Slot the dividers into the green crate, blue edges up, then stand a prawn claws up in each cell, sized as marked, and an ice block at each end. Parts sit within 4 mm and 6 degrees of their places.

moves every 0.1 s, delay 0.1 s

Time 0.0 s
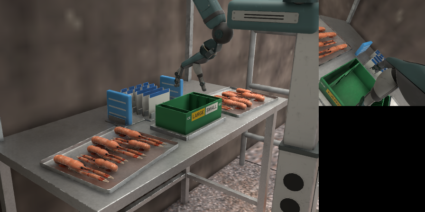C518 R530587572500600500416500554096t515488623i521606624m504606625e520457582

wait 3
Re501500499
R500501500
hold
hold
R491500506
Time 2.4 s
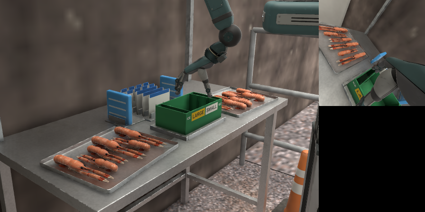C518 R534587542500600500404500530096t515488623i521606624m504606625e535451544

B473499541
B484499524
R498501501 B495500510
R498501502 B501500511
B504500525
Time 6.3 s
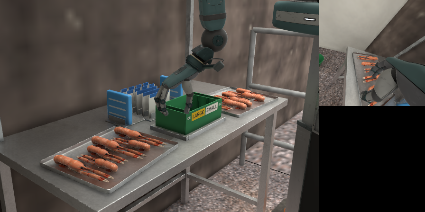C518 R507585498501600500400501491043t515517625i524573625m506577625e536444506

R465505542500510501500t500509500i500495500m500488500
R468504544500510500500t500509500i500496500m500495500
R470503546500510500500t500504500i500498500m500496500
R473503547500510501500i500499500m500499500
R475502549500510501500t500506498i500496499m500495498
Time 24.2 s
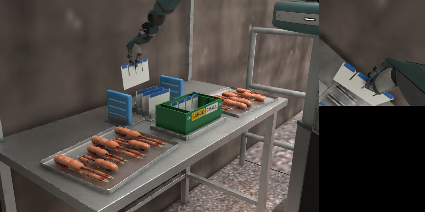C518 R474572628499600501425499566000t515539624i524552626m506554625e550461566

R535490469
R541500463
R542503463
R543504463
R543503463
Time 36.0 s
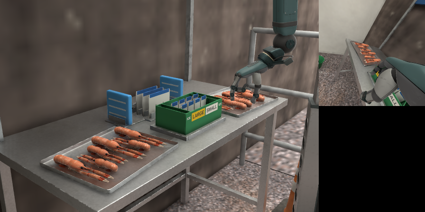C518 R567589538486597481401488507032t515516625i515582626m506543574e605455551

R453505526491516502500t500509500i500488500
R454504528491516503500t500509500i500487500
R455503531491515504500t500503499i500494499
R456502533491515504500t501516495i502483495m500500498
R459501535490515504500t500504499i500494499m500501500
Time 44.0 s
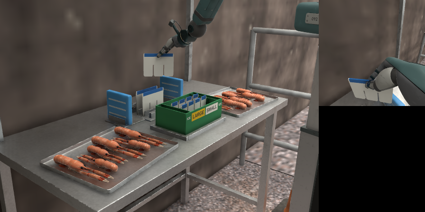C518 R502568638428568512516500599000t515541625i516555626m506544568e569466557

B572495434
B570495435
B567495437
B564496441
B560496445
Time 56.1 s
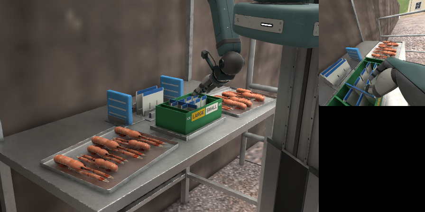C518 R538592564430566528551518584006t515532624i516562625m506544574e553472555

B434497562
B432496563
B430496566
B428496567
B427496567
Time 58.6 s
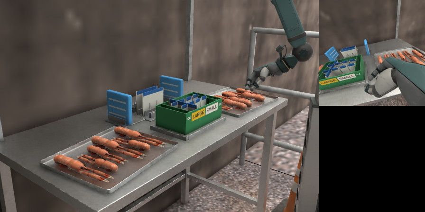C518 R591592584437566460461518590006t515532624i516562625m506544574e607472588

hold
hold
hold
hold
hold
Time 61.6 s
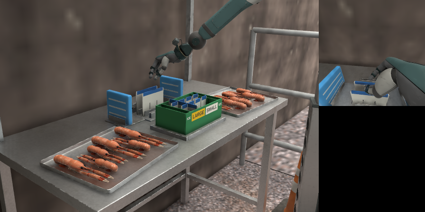C518 R494589611450579465443501582008t515531624i516563625m506544574e608499587

hold
hold
hold
hold
hold
R501500500
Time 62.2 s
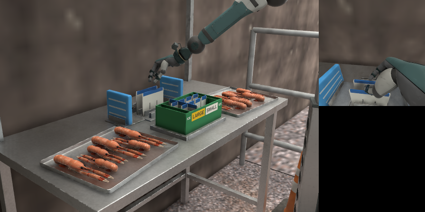C518 R494591611449579465444500583008t515531624i516563625m506544574e609502587

R501500501
hold
hold
hold
R500502500
R500509500e500509500
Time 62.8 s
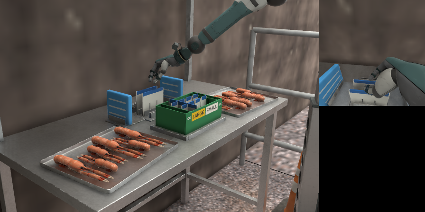C518 R494591611449579465444500583008t515531624i516563625m506544574e609502587

R500517499e499516500
R500523499e500522500
R500522500e500522500
R500519500e500518500
R500511500e500510499
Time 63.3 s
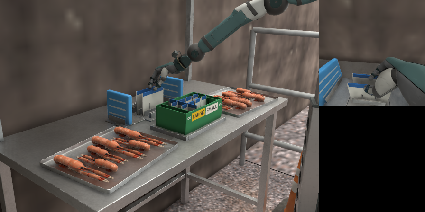C518 R494601611449579465444500583008t515531624i516563625m506544574e608512587

R500503500
hold
hold
hold
hold
R501502499
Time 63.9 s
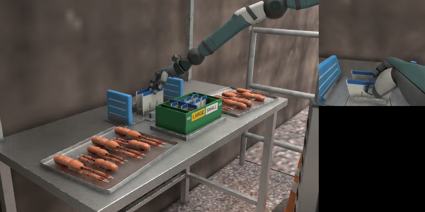C518 R494603611449579465444500583008t515531624i516563625m506544574e608513587

R502503499t500504500i500496500
R502503499
Ri500496500
Rt500503500i500496500
Rt500503500i501496500
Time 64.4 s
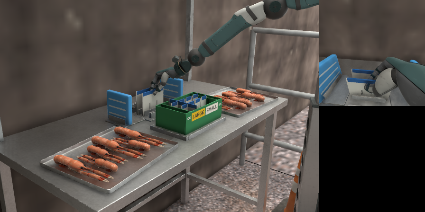C518 R494604611449579465444500583001t515535624i516558625m506544574e608513587

Rt500503500i501496500
Rt500503500i501495500
Rt500503500i500496500
Rt500504500i500496500
Rt500502499i500497499
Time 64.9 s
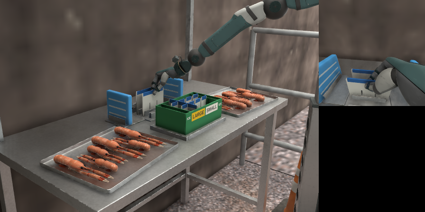C518 R494604611449579465444500583000t515538624i516554626m506544574e608513587

Rt500503499i501495498m500500497
Rt500505498i501495498
Rt501506499i501495499m500500497
Rm500500497
Ri501494498m500500497
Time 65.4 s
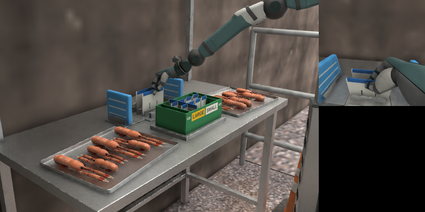C518 R494604611449579465444500583000t515539624i517553626m506544571e608513587

R500498500
R500489500
R500478500
R501469500
R501463500
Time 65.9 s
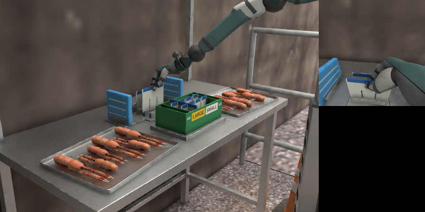C518 R495596611449578465444500583000t515539625i517552626m506544569e607502587

R500459500500499499500t500505498m500500499
R499459500
R500459499
R500461499500500500500
R500467499
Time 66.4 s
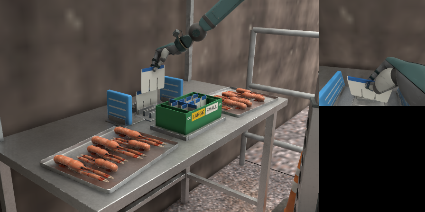C518 R495574611449579465443500582000t515538624i517552626m506544568e607481587

R500477500
R500488500
hold
hold
hold
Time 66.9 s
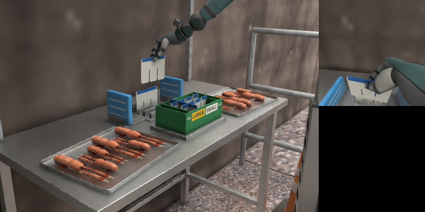C518 R495568611449579465443500582000t515538624i517552626m506544568e608476587

hold
B501500499
B506500495
B512500488
B519500482
R499500498 B525500477
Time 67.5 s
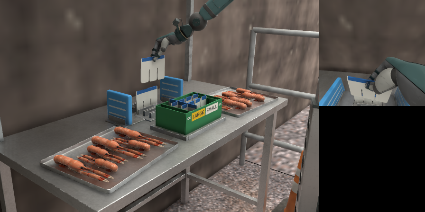C518 R494568613448579467446500584000t515538624i517552626m506544568e607476586

R500499500 B531499472
B536499466
B541499461
B547498456
B552498450
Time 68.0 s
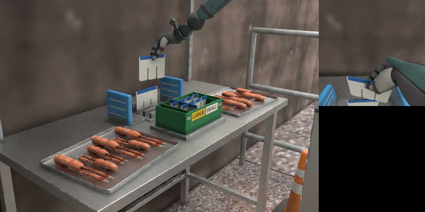C518 R494568621444579474458500591000t515538624i517552626m506544568e601476578

R499501500 B556497446
B559497443
R501500501 B563496439
R500500500 B566496437
B569496434
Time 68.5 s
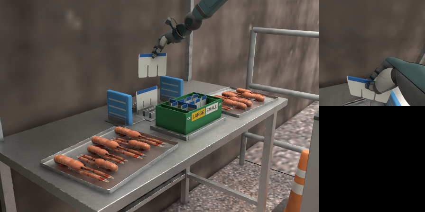C518 R495568634440579488479500598000t515538624i517552626m506544568e590476569

B571496434
B573495431
B574495429
B573495430
B573495431
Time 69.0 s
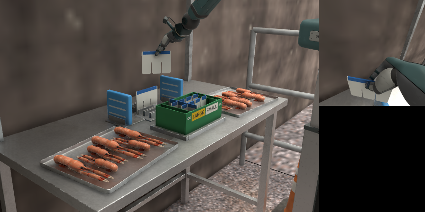C518 R499568648439579504505500600000t515538624i517552626m506544568e574476560

B573495431
B571495433
B569495435
B567495437
B564496440
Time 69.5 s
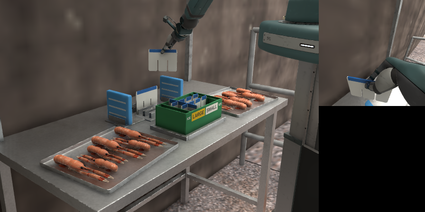C518 R508568661442579519531500595000t515538624i517552626m506544568e557476556

B561496443
B557496447
B553497451
B548497457
R500500500 B543498461
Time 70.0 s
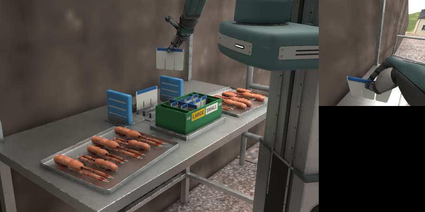C518 R516568669447579531550500587000t515538624i517552626m506544568e544476556

B537498467
B532498473
B526499478
R500499500 B520499486
R499499499 B514499490
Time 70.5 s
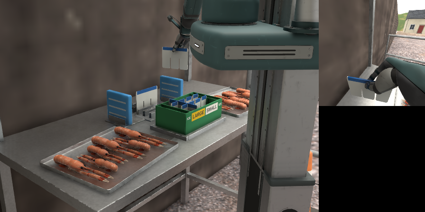C518 R520568672450579536559500581000t515538624i517552626m506544568e536476557

B508499494
R500500500
hold
hold
Ri501496499
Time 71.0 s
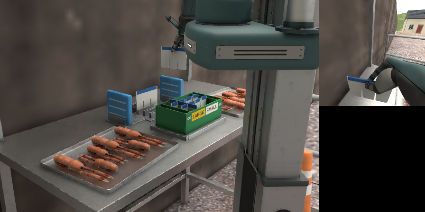C518 R520568672450579536559500581000t515538624i517552626m506544568e535476557

hold
hold
hold
hold
hold
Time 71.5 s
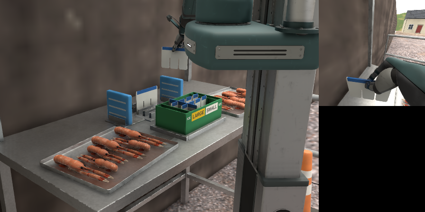C518 R521568672451579537559500580000t515539624i517553626m506544568e535476558

R502493491
R504488480500501501500t501506498i500495498
R507492466501502502500
R508501454501502502500
R508505447501502501500
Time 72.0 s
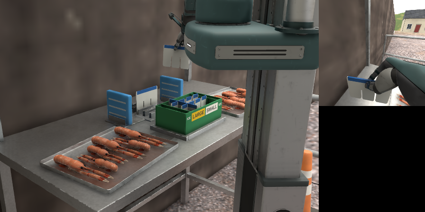C518 R523565659450577539562500579000t515539624i516553626m506544568e536463554

R507505446500502501500
R507504445500502502500
R506503445500502502500
R505501445500502501500
R504499445500502501500
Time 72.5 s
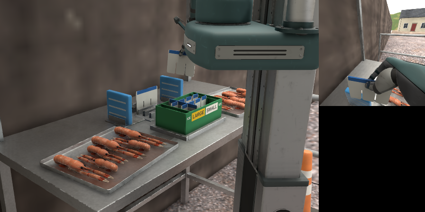C518 R527567630450576542565500576000t515539624i516553626m506544568e538449547

R504498445500502502500
R503498445
R503498445501501501500
R503499446501501501500
R502503447500502501500
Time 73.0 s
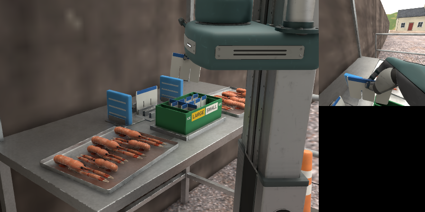C518 R530565600450574545567501574000t515539624i516553626m506544568e539441542

R502508450
R502516458500501501500
R501521467
R501520475
R501515480500500500500
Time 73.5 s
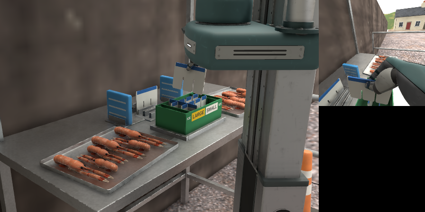C518 R531573579450573546568501573000t515539624i516553626m506544568e540449547

R500508488
R500502496
hold
hold
hold
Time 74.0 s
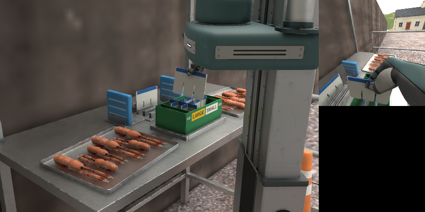C518 R531575576450573546568501573000t515539624i516553626m506544568e540452549

R501502503496501501500
R503505506493502502500
R504505507491502502500
R504505506491502502500
R503505505494502501500
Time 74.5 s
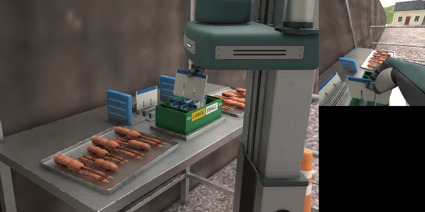C518 R532577578449577539571512570000t515539624i516553626m506544568e540448547

R503506503496501501500
R502508502
R501510501499500500500
R500511500
R500512499t499504499
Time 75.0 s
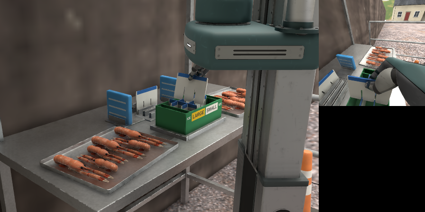C518 R533582579449578536571515569000t516539624i516553626m506544568e541451548

R500516500
R501521500
R500521499
R498521498499501501500
R496521495
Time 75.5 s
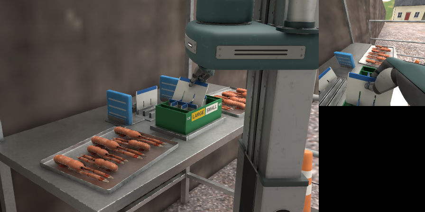C518 R534588580449578536571514569000t516537625i516553626m506546565e541458552

R495521494499500501500
R495518494
R494519492
R493525492
R493531491
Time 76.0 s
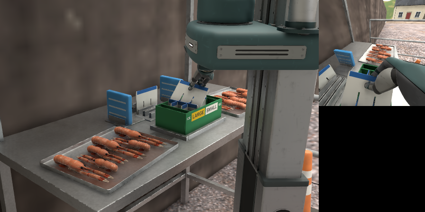C518 R534592580449578536570513570000t517539624i516559627m506547566e541462553

R497500501500500500500 B500500500
R496497499
hold
Rt502506499
R503499501501501501500
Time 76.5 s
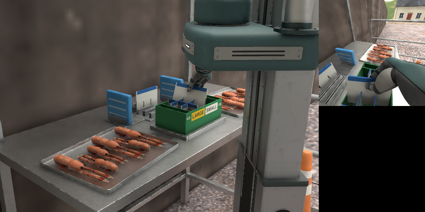C518 R532592580450579535570513570000t514538624i516553626m506544567e541461553

R499499499t503505498i501496499
R493498492502498499500t502505498
R489498487503495498500
R487499485503494497500t502506499
R486499484503494497500
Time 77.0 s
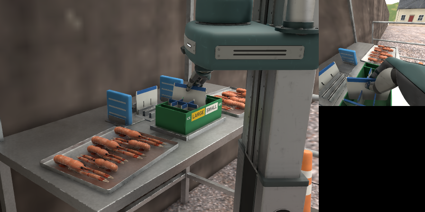C518 R529591576450579535566509574000t515539624i517554626m506544567e538463554

R485499484503494498500
R486499486503494498500t502505498i500494498
R492500492t501504498
hold
Rt501504499i501495499
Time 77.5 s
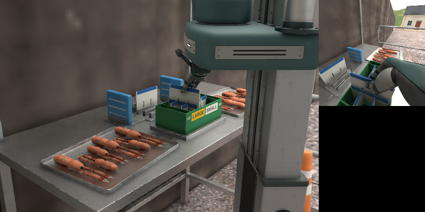C518 R525591570449579534560504580000t516539624i516553626m506544567e534466555

hold
hold
hold
R504500506499501500500
R508500511499502500500
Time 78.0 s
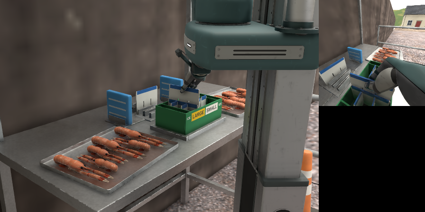C518 R525591571450579534561505579000t516539625i517553626m506544567e535465555

R510500513500503500500
R511500513500503499500
R510500513
R509500511500502499500
R506500507
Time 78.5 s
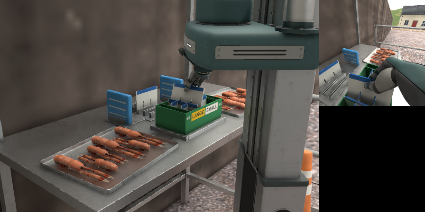C518 R530591578452580535564505577000t517537625i517553626m506544567e539463554

R503500503500501500500
hold
hold
R505500505500501500500
R509500510500502499500
R511500511500502499500
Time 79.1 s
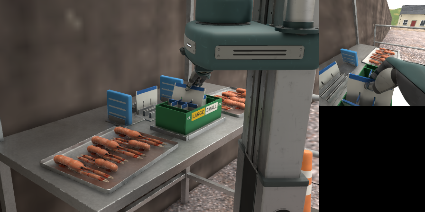C518 R531591580452580536565505575000t516536625i517553626m506544567e540462554

R511500511500502500500
R510500511500502500500
R509500509500502499500
R507500506
hold
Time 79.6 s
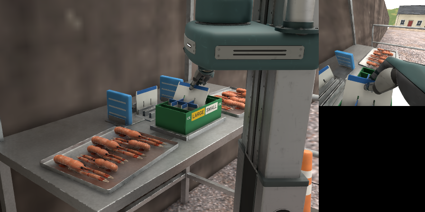C518 R536591585454581537568505573000t516534626i517554626m506544567e543462553

R502499501
hold
R501498500
R498496496500499500500
R494493492
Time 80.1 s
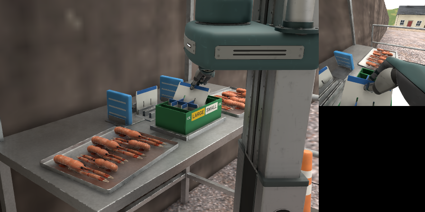C518 R536590584454581537568505573000t516534626i517553626m506544567e543461553

R492491489501498500500
R490491489501497500500
R490491489500497500500
R491491489t501508498
R493488491500498500500
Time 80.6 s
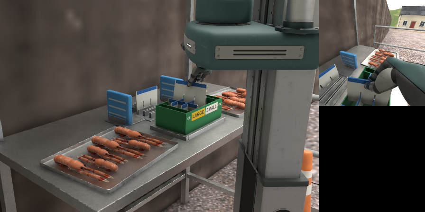C518 R531586579452581535565505576000t516538625i517552626m506544567e540457551

R495485495
R499484499
R501483502
R503484505500501500500
R505486505
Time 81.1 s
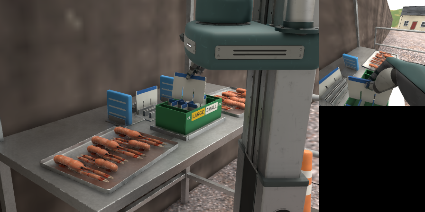C518 R531577579452581535564505577000t516539625i517552626m506544567e539448547

R503491503500501500500
R501497501
hold
hold
R505502502496503502500
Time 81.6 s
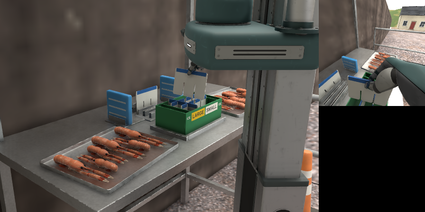C518 R532575580453581535565505576000t516539625i517552626m506544567e540445545

R511505504493506503500
R513505505492507504500
R512505505493507504500
R508505503495504502500
R504506501
